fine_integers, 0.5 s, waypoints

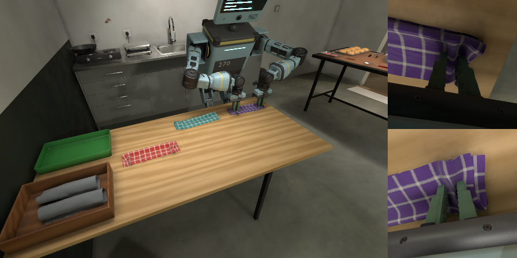R 397 -103 15, 6 -1 -100, -8 -100 0, 16. L 406 94 16, -6 1 -100, 6 100 0, 17. Base. Camera 1360 -748 681, -76 26 -59, 35 94 -4
39675,-10256,1533,31311,-1249,869,1603,40607,9417,1583,-997,-30830,-100,1656,0,0,0

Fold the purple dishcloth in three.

39785,-9418,1170,31344,-1233,936,73,40528,8594,1192,-1120,-30754,-83,792,6,-19,0
